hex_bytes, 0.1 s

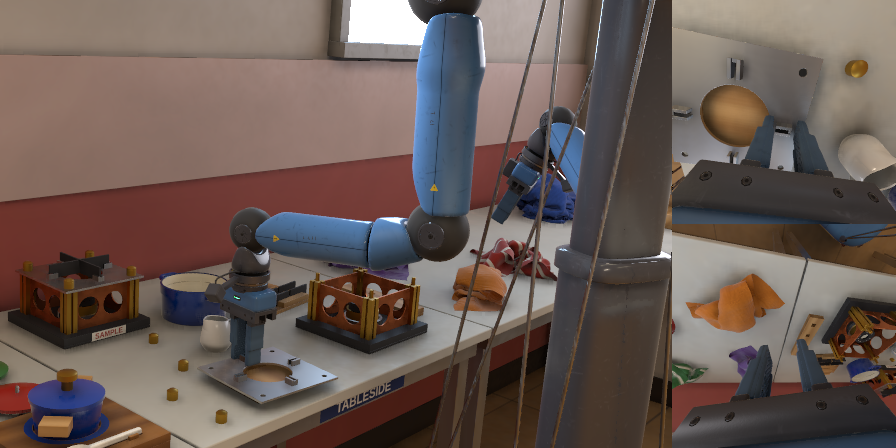R 381 384 1847, -39 91 15, -35 0 -94, 34. L -116 581 1450, 0 100 0, -70 0 71, 28. Base. Camera 613, 2 23 97, 100 -7 0

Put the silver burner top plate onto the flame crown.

800800800800800800A4380B7FA803800800800FFF800800800
